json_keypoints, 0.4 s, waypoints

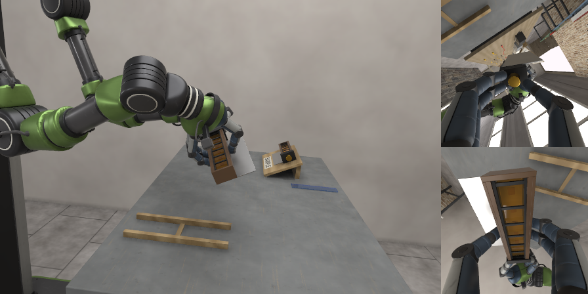R 696 -252 210, 27 58 -77, -90 -13 -41, 37, tips 0 -26 145, 12 29 146, -12 29 146. L 668 -145 234, 24 -94 -25, 78 3 63, 26, tips 0 22 146, 12 -21 146, -12 -21 147. Base. Camera 753 -922 408, -8 96 -27, 99 10 7
{"right": {"points": [663.5, -320.8, 302.7, 721.6, -247.9, 221.7, 669.6, -255.4, 198.2], "thumb": [0.0, -26.0, 144.8], "index": [11.5, 28.7, 146.0], "middle": [-11.5, 28.6, 146.3]}, "left": {"points": [639.9, -32.3, 264.2, 686.3, -144.4, 248.9, 650.3, -145.7, 219.8], "thumb": [0.0, 22.2, 145.6], "index": [11.5, -20.9, 146.1], "middle": [-11.5, -21.5, 146.8]}, "base": [0.0, 0.0, 0.000]}

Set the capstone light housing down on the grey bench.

{"right": {"points": [662.8, -321.2, 304.3, 714.3, -249.2, 220.6, 675.7, -254.7, 203.0], "thumb": [0.0, 1.7, 133.0], "index": [11.5, 4.8, 138.5], "middle": [-11.5, 3.3, 137.4]}, "left": {"points": [641.1, -37.4, 263.1, 683.7, -149.2, 243.7, 657.2, -150.4, 222.3], "thumb": [0.0, 15.1, 145.6], "index": [11.5, -14.9, 146.6], "middle": [-11.5, -14.1, 146.9]}}
